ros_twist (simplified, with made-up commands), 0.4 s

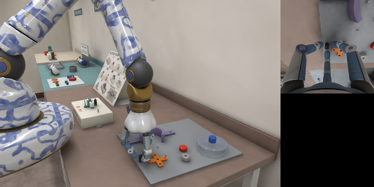R 384 -188 33, 0 0 -100, 82 -57 0, 25, tips 0 -20 146, 18 10 146, -17 10 147. Base. Camera 135 -679 411, 43 85 -31, 89 -46 -2

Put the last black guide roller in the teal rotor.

twist: {linear: {x: 0.000, y: -0.001, z: -0.002}, angular: {x: 0.00, y: 0.00, z: 0.00}}
gripper: {position: 0.014}
thumb: {thumb_x: 0.000, thumb_y: 0.012, thumb_z: 0.000}
index: {index_x: -0.010, index_y: -0.005, index_z: 0.000}
middle: {middle_x: 0.013, middle_y: -0.006, middle_z: 0.000}
cmd_vel: {linear: {x: 0.000, y: 0.000}, angular: {z: 0.000}}
